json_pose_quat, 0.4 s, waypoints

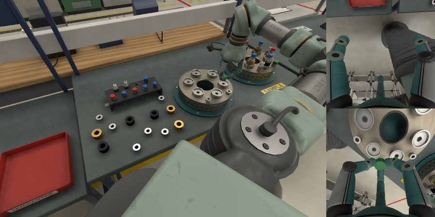R 192 -678 169, 0 1 -100, -19 -98 -1, 20, tips 0 -20 145, 15 9 146, -14 8 145. L 357 126 363, 0 0 -100, 0 -100 0, 142, tips 0 82 147, 71 -41 147, -71 -41 147. Base. Head -53 49. Camera 71 -65 590, 40 -53 -75, -80 -60 0
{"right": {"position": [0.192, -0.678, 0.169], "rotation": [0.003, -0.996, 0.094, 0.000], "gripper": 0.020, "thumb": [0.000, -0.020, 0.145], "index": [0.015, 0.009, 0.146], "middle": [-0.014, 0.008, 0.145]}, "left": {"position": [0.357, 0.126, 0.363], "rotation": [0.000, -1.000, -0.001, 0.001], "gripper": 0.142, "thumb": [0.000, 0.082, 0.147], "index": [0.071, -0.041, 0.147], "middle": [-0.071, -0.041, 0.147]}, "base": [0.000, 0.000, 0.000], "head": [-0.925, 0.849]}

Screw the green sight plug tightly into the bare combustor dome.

{"right": {"position": [0.150, -0.696, 0.123], "rotation": [0.003, -1.000, -0.010, 0.001], "gripper": 0.005, "thumb": [0.000, -0.001, 0.136], "index": [-0.011, -0.007, 0.128], "middle": [0.010, -0.004, 0.130]}, "left": {"position": [0.356, 0.126, 0.363]}}
